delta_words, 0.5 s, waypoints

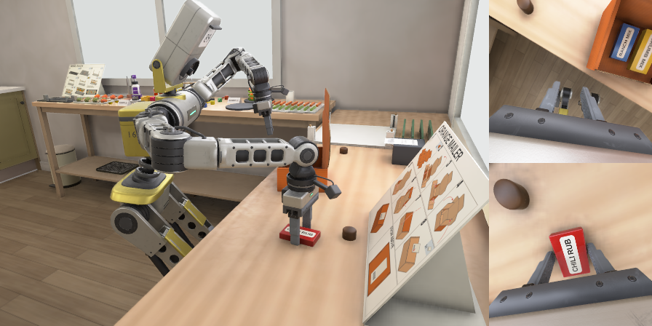R 120 452 762, 0 100 0, -51 0 -86, 63. L 85 333 1330, 17 98 -2, -12 0 -99, 40. Base. Camera 466, -1 33 94, 100 4 0

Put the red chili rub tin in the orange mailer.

R right 0 close 8 L right 0
